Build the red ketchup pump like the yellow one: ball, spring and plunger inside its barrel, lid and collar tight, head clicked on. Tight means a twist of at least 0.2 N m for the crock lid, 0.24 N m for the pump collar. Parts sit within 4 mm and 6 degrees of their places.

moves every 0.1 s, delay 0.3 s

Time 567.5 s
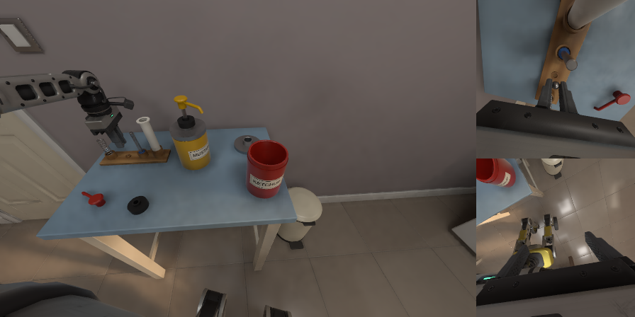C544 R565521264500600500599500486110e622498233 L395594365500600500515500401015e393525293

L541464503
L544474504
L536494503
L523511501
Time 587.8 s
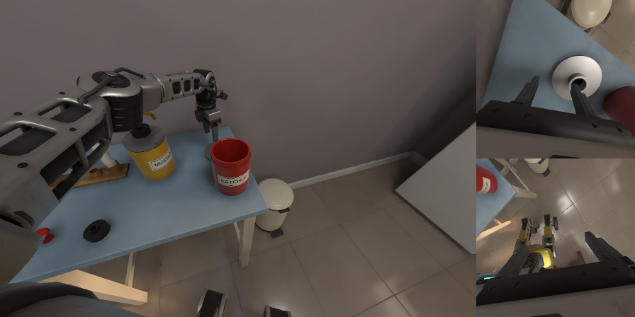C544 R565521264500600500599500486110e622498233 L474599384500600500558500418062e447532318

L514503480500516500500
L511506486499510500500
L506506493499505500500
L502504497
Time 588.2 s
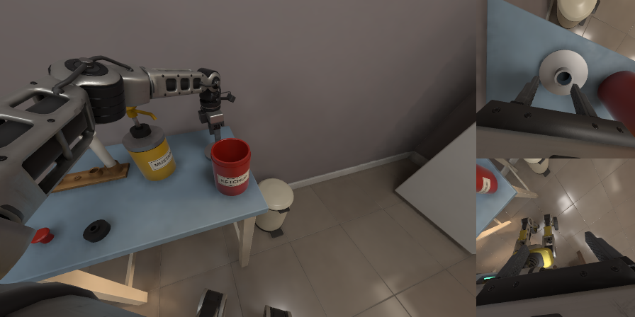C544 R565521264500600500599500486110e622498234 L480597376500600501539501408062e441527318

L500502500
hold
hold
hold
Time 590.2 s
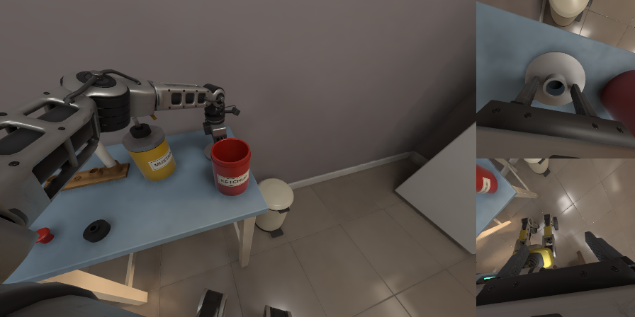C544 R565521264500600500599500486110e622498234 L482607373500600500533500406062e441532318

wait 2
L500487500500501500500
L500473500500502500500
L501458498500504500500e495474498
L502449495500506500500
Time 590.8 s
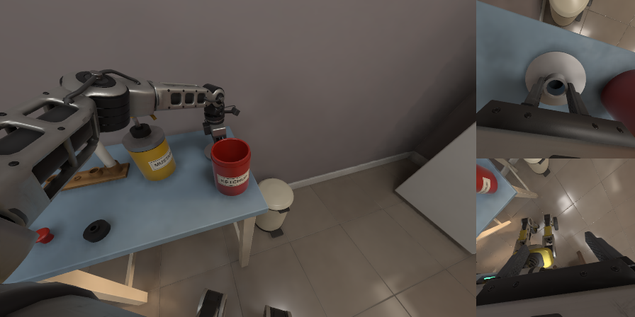C544 R565521264500600500599500486110e622498234 L482607373500600500533500406042e441532318

L503444493500508500500
L504445490500509500500
L507446485500510500500
L509448480500511500500
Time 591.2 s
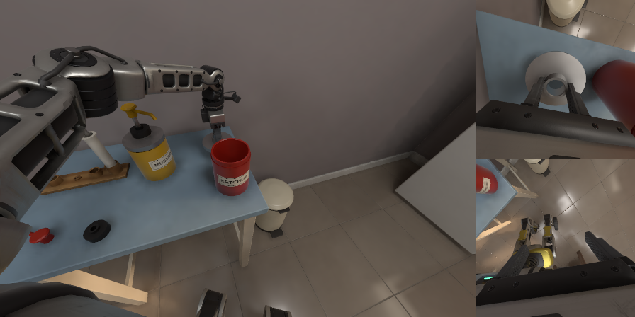C544 R565521264500600500599500486110e622498233 L482591372500600500528500404042e438522317

L511451475499512500500
L513456470499512500500
L516463463500511500500
L518472457500509500500
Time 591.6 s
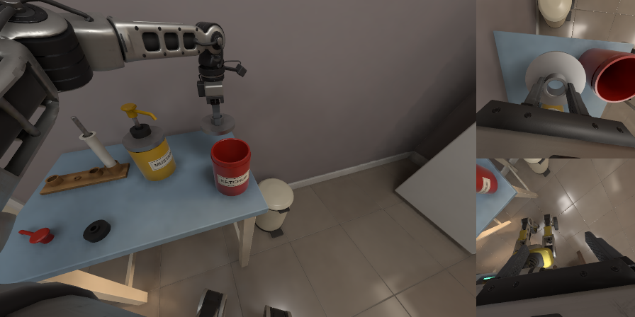C544 R565521264500600500599500486110e622499233 L485568366500600501513501401042e435511314

L520487453499508500500
L520501453499507500500
L515515464499506500500
L510522478499504500500e498502500
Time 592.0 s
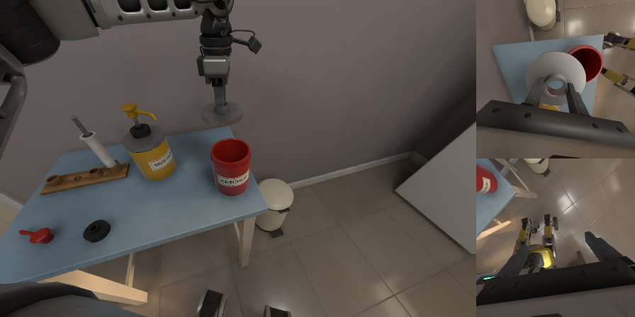C544 R565521264500600500599500486110e622499234 L491552351500600501497501400042e432501310

L504518491
L502507497
hold
L500500500
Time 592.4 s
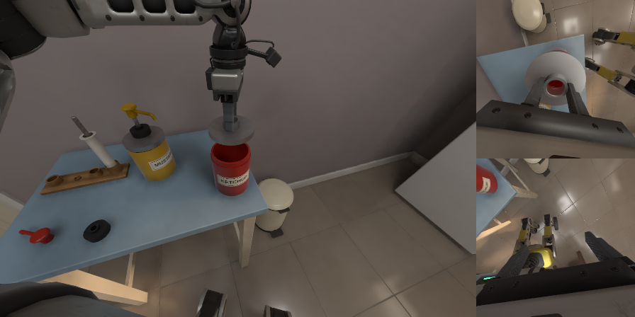C544 R565521264500600500599500486110e622499234 L498556335500600500488500401042e431500309

hold
hold
L500500500
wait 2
L498508500
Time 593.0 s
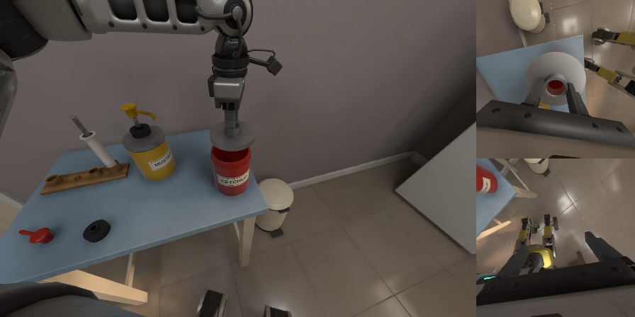C544 R565521264500600500599500486110e622498233 L498558335500600500488500401042e431501309

L497517500
L496523501
L496522501
L497517500
L499512500
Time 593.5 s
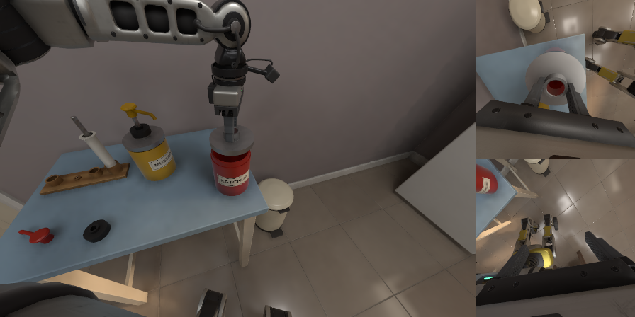C544 R565521264500600500599500486110e622498233 L498563335500600500487500401042e430502310

L500509500
L500508500
hold
hold
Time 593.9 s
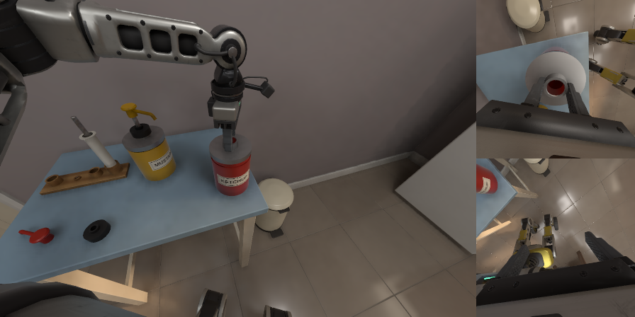C544 R565521264500600500599500486110e622498233 L496570335500600500488500401042e429505311

hold
L500503500500522500500
L500503500500545500500
L500503500500554500500
L500503500500554500500
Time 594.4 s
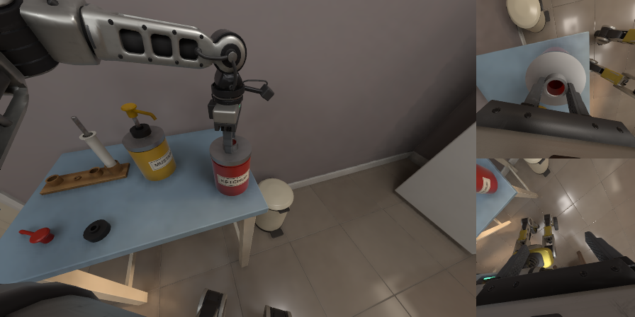C544 R565521264500600500599500486110e622498234 L497571335500600500488500401042e429506311

L500502500500554500500
L500502500500554500500e499505501
L500502500500554500500
L500502500500554500500
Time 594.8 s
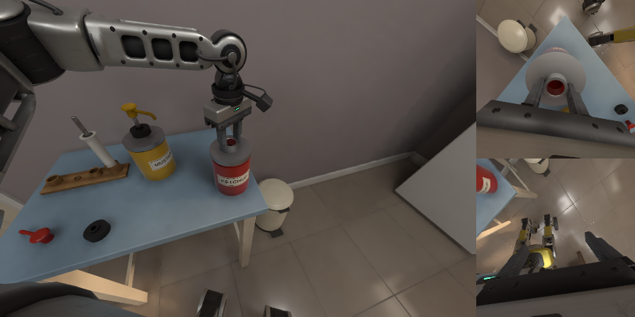C544 R565521264500600500599500486110e622498234 L497571335500600500426500433042e429509312

L500502500500554500500
L500502500500555500500
L500502500499555500500
L500502500499554500500e499504501
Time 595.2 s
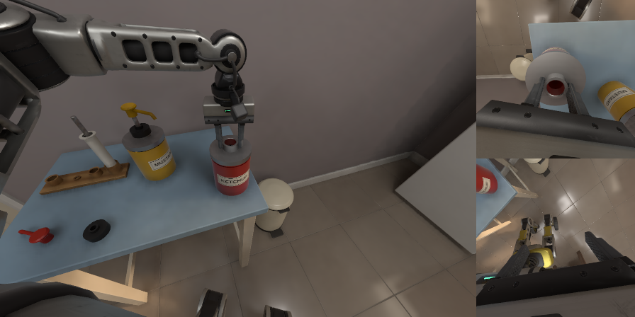C544 R565521264500600500599500486110e622498234 L497571335500600500400500506042e428512313

L500502500500554500500
L499502500500554500500
L499501500500554500500
L499501500500554500500
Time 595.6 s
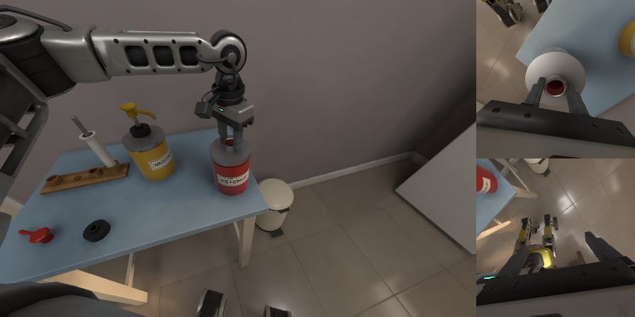C544 R565521264500600500599500486110e622498234 L497571335500600500435500576042e428515313

L499501500500554500500
L499501500500554500500e499502500
L499501500500554500500
L499501500500553500500
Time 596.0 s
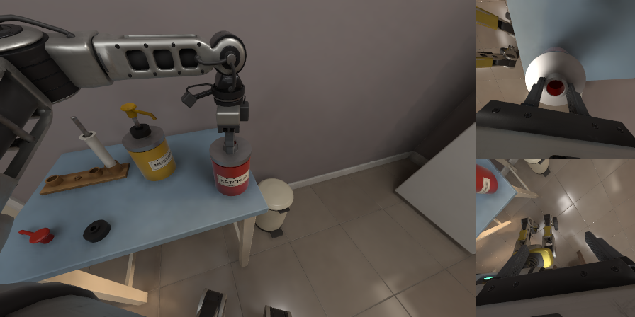C544 R565521264500600500599500486110e622499234 L497572335500600500510500600042e427517314

L499501501500553500500
L500501501500553500500
L500501501500553500500
L500501501500554500500
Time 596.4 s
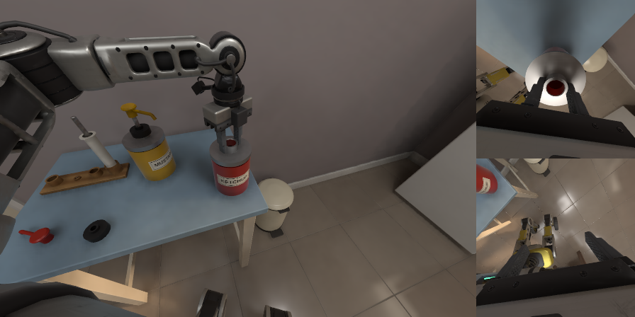C544 R565521264500600500599500486110e622498234 L497572335500600500578500563042e427519314

L500500501500554500500e500501500
L500500501500553500500
L500500501500553500500
L500500501500550500500
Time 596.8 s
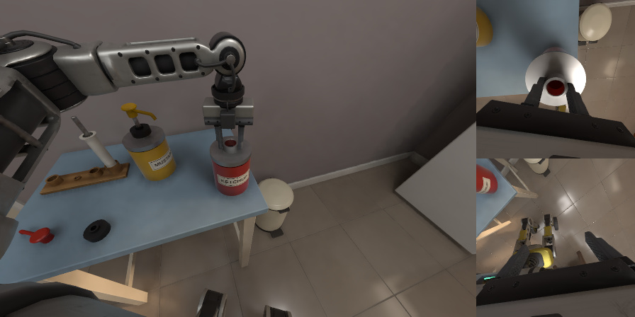C544 R565521264500600500599500486110e622498234 L497572335500600500599500488042e427521314

L500500501500532500500
hold
hold
L500500500500500500500
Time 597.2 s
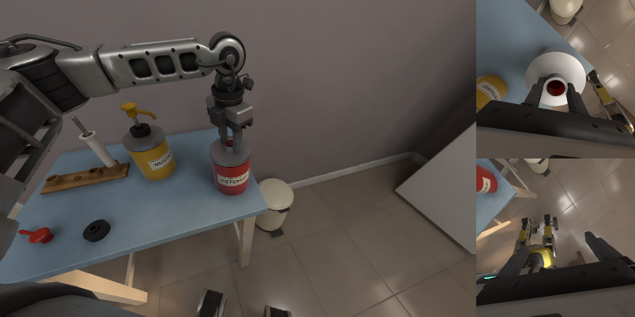C544 R565521264500600500599500486110e622498234 L497572335500600500562500422042e427522315

hold
L500500501500500500515
L500500501500500500512
L500500500
hold
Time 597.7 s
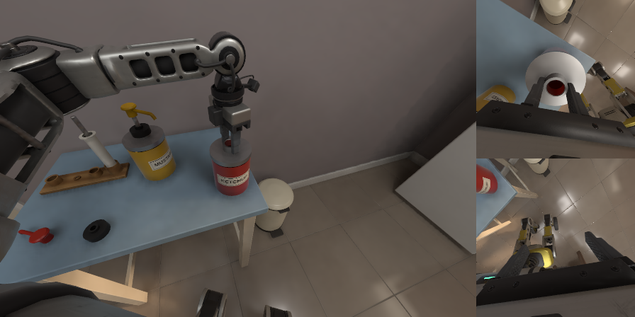C544 R565521264500600500599500486110e622498234 L496572335500600500554500416042e427523315

L500500499500496500500
L500500500500478500500
L500500500500458500500
L500500500500449500500e500493499
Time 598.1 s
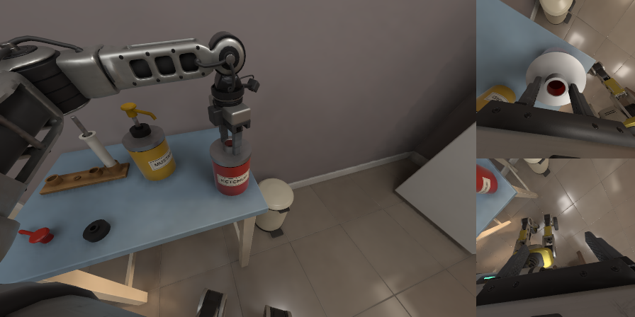C544 R565521264500600500599500486110e622498234 L496572335500600500554500416054e427523315

L500500500500447500500
L500500500500447500500
L500500500500451500500
L500500500500469500500
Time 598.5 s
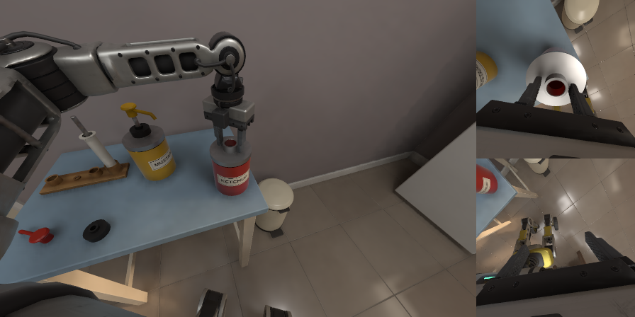C544 R565521264500600500599500486110e622498234 L496572335500600500592500462054e427521314

L500500500500488500500
hold
hold
L500500500500501500474
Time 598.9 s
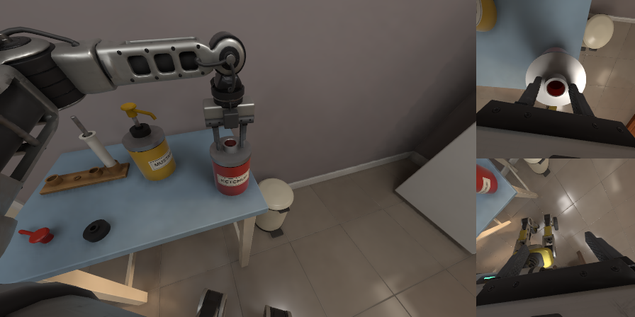C544 R565521264500600500599500486110e622498234 L496572335500600500598500518054e427520314

hold
hold
hold
L500500500
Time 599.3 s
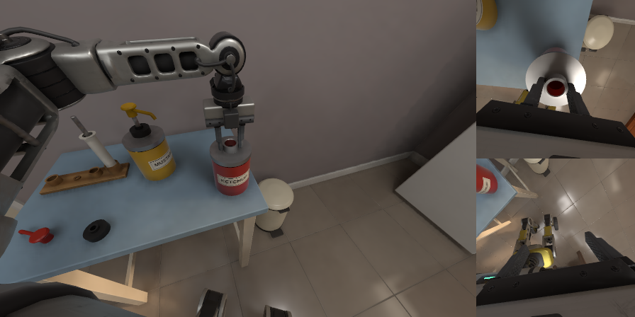C544 R565521264500600500599500486110e622498234 L497572335500600500598500518041e427520314

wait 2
L500502500500508500500
L500504500500515500500
L500504500500518500500
L500504500500520500500
L500504500500526500500
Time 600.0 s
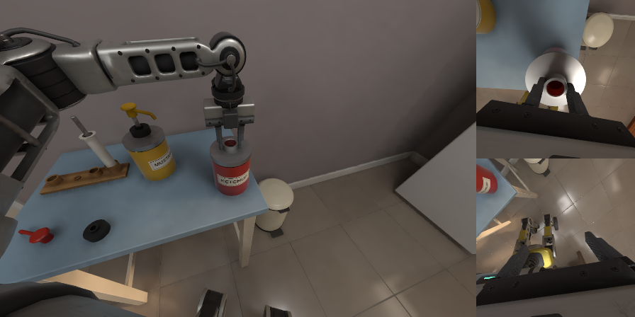C544 R565521264500600500599500486110e622498234 L497572335500600500599500511041e427520314

L500504500500531500500
L500504500500530500500
L500504500500525500500
L500504500500520500500e500499500
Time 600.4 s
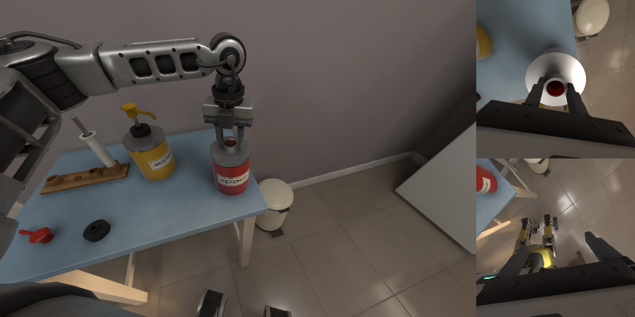C544 R565521264500600500599500486110e622498234 L497572335500600500597500477041e427521315

L500504500500517500500
L500504500500515500500
L499503500499513500500
L499503500500511500500
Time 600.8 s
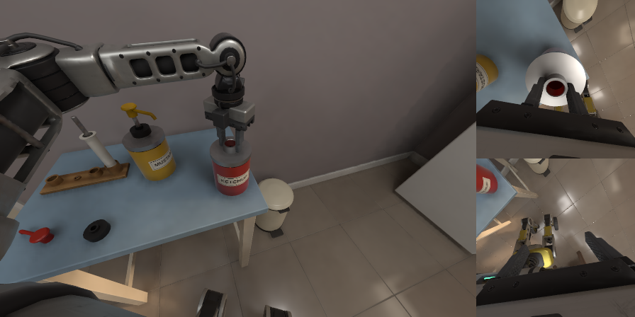C544 R565521264500600500599500486110e622499234 L497572335500600500585500448042e428522315

L500503500500509500500
L500503500500506500500
hold
hold
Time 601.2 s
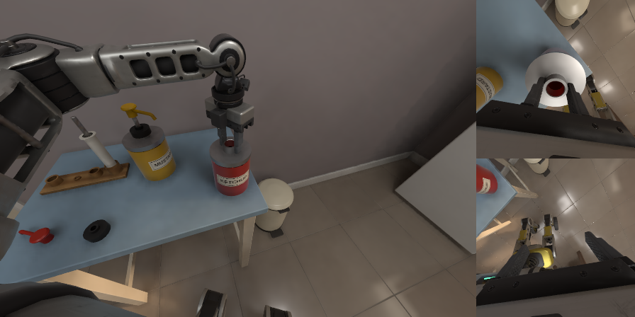C544 R565521264500600500599500486110e622498234 L497573335500600500576500435043e427522315

L499501500500501500517
L499499500
L500499500
L501499500500501500500
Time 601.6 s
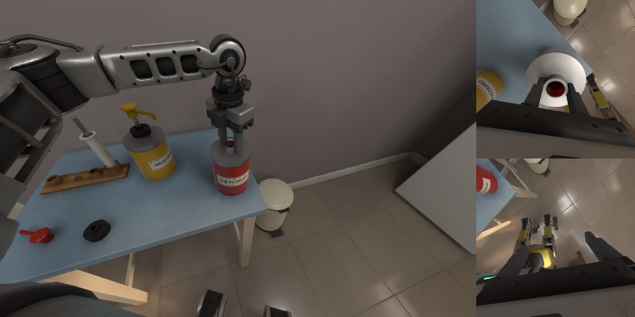C544 R565521264500600500599500486110e622498234 L497573335500600500575500433042e427522315

hold
hold
hold
hold
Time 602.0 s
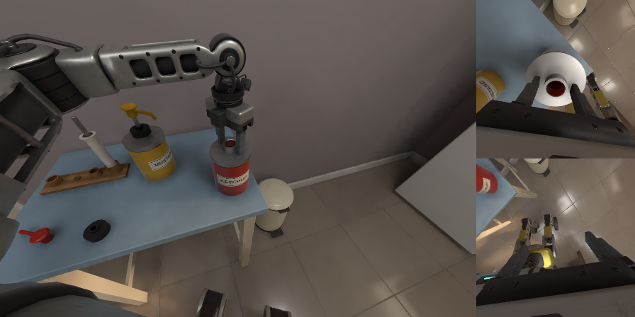C544 R565521264500600500599500486110e622498234 L497572335500600500574500433059e427522314

L500488500
L498475500500499500500
L490463501500496500500
L480459502500492500500
L467462503500490500500
L458469504500489500500
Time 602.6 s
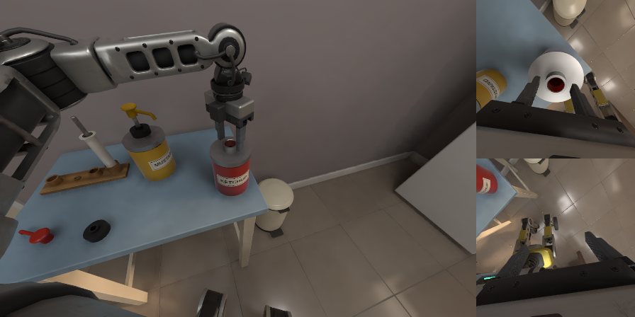C544 R565521264500600500599500486110e622498233 L496567335500600500574500433059e427520314

L452476505500488501500
L450481505499487501500e467495481
L448486505499485500500e467496479
L447489506500483500500e468494476
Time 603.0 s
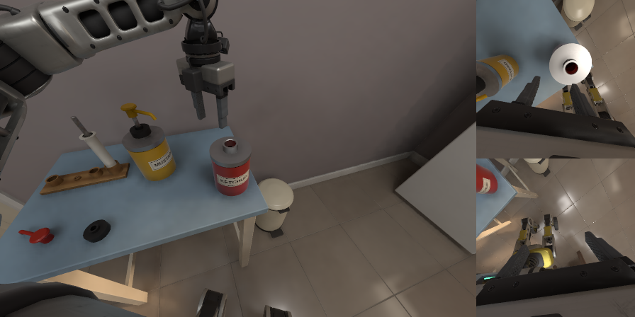C544 R565521264500600500599500486110e622498234 L483551336501600501583500444059e418514310

L446492505500482501500e470498476
L446494505500482501500e473503477
L446497506500482500500
L446498506500482500500
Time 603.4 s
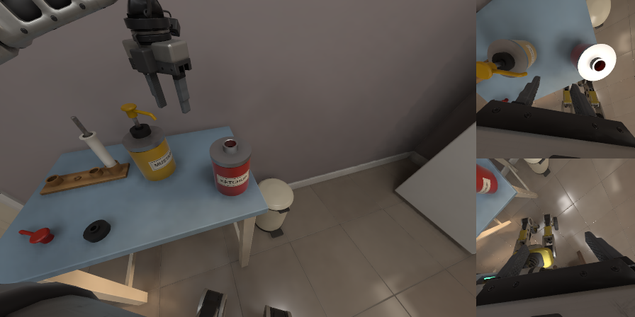C544 R565521264500600500599500486110e622499233 L461545339500600500593500463059e404512300

L446499506500482501500
L447501505500483501500
L446503505500485500500
L446505506500486500500
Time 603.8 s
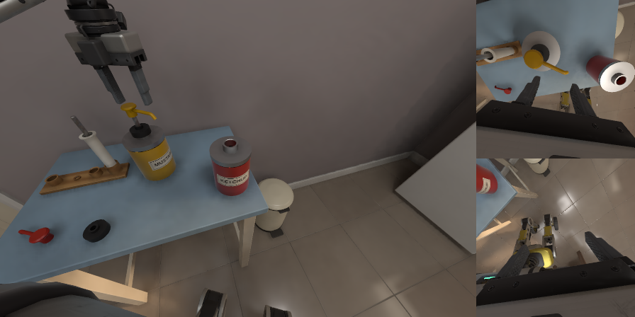C544 R565521264500600500599500486110e622498234 L438543341501600500599499490059e393515291

L446508506500488501500
L448511506500489501500
L453517505500490501500
L460523504500492501500
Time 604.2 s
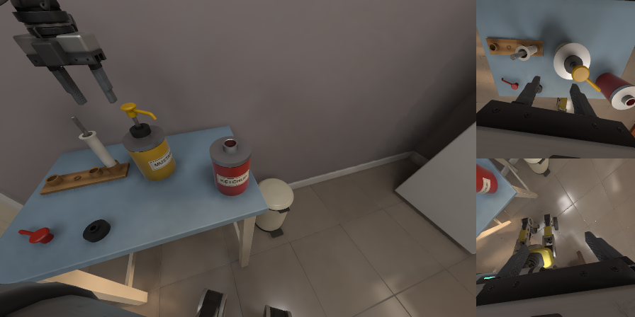C544 R565521264500600500599500486110e622498234 L414544343501600500599499513059e386519284

L476527502500495501500e494506490
L491529501
L500528501501499500500
L500529500
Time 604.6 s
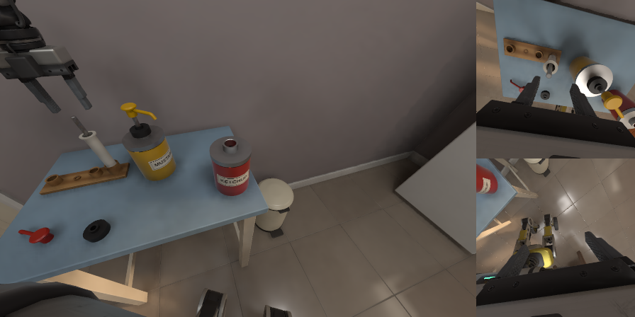C544 R565521264500600500599500486110e622498234 L394551345500600499596500528059e383522280

L500528500
L500525500
L501516500
hold
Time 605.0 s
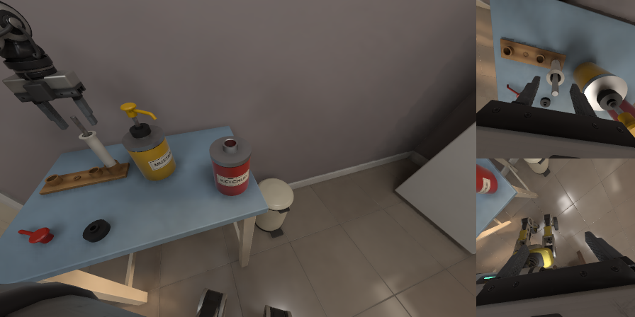C544 R565521264500600500599500486110e622498234 L392563346500600500595500530059e381525276

L500501500
hold
hold
hold
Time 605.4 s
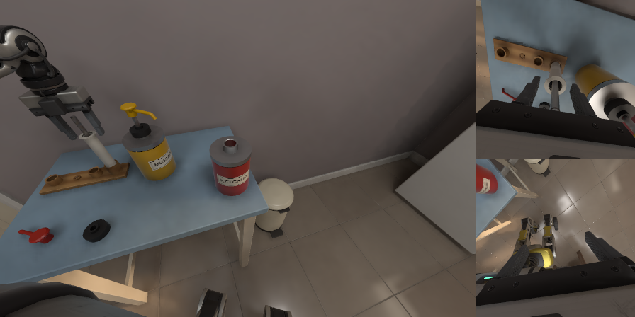C544 R565521264500600500599500486110e622498234 L392570346500600500595500530059e381527275

hold
L500500499500500500475
hold
hold
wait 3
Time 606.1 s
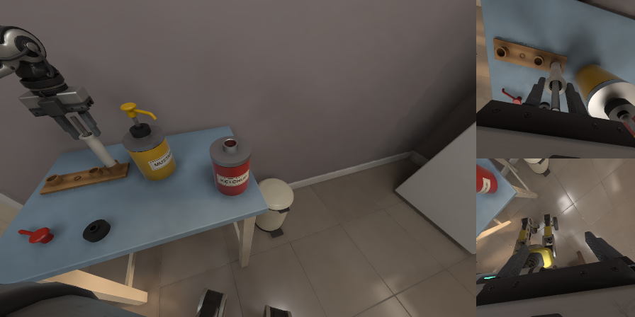C544 R565521264500600500599500486110e622498234 L392570346500600500595500530040e380527275

L501489500
L501477500
L501463500500499500500
L502454499500496500500
L508449497500494500500
L514449495500492500500e508478509
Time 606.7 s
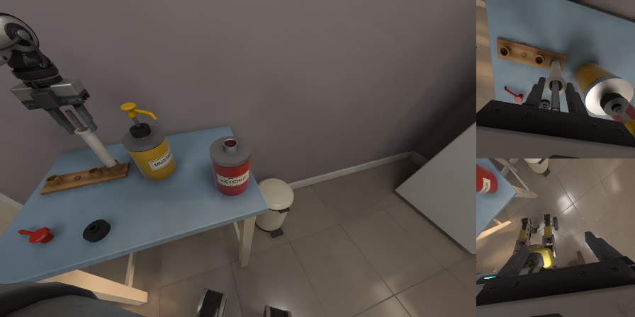C544 R565521264500600500599500486110e622498234 L392564345500600500595500530040e381526276

L520455494500491500500e507472502
L523460492500491500500e507468498
L529464490500490500500e508467497
L536466488500488500500e510468497
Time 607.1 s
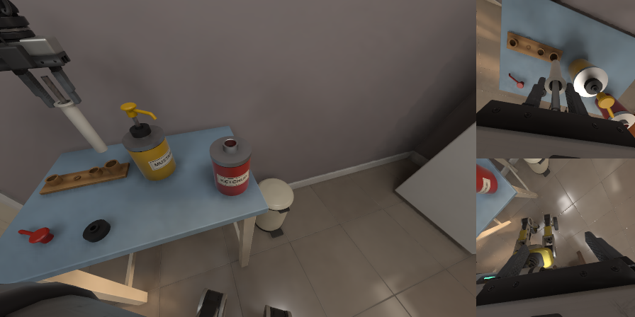C544 R565521264500600500599500486110e622498233 L396543344500600500592500540040e384520279

L543470487500487500500e512471500
L547474487499485500500e514475503
L549479488499484500500
L551484490500484500500
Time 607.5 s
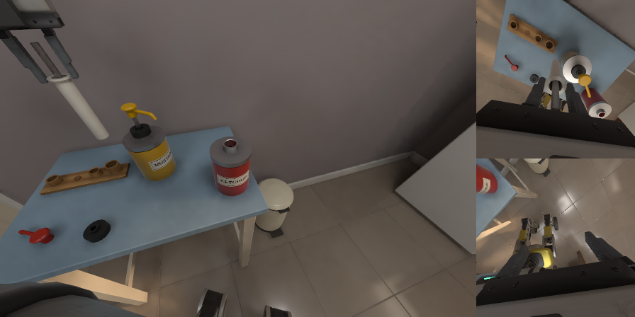C544 R565521264500600500599500486110e622498234 L410528339500600500584500554040e387506279

L553488491500484499500
L554491492500483499500e521479508
L554494494500483500500e525478509
L555496496500484500500e528479510
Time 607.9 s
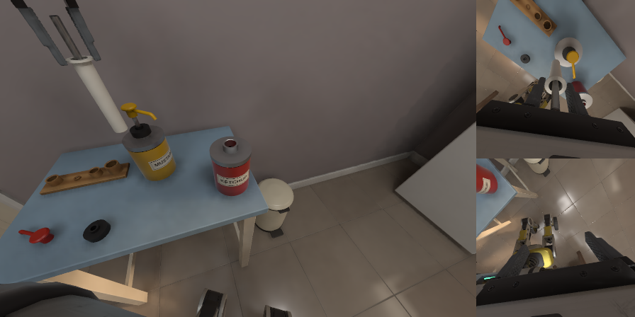C544 R565521264500600500599500486110e622498234 L431519334499600500569501572040e394497281

L555499498500485499500e530482512
L555501500501486499500e533483512
L555503502501487499500e536485513
L555506503500488499500e539487513
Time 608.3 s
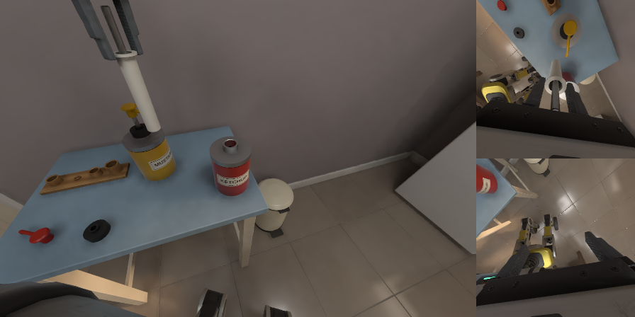C544 R565521264500600500599500486110e622498234 L455517332499600500550501587040e404487285

L554508504500490499500
L553511506500491500500
L545513506500492500500
L534516506500494500500
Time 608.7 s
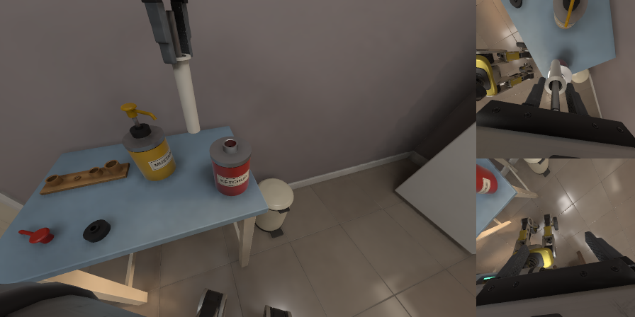C544 R565521264500600500599500486110e622498234 L478519332500600500532500595040e420481290

L519513504501496499500
L507507502
hold
L500500500
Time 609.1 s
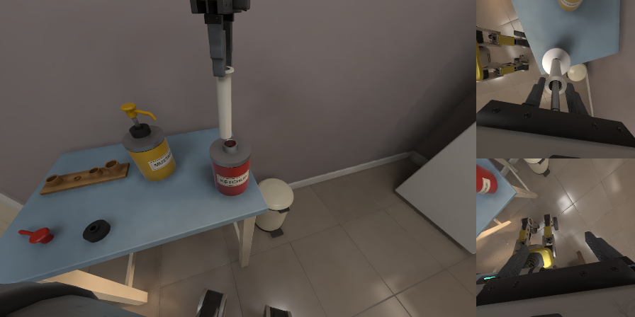C544 R565521264500600500599500486110e622498234 L496525335499600499522501598040e435480296

hold
hold
hold
L499505499
L498511499
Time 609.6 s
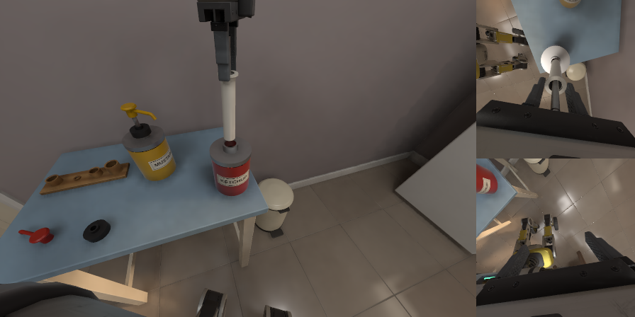C544 R565521264500600500599500486110e622498233 L497526335500600500521500598040e436481296

L499513499e496501500
L500514499e498501501
L501519500e496504503
L500527500500500499500e495507505
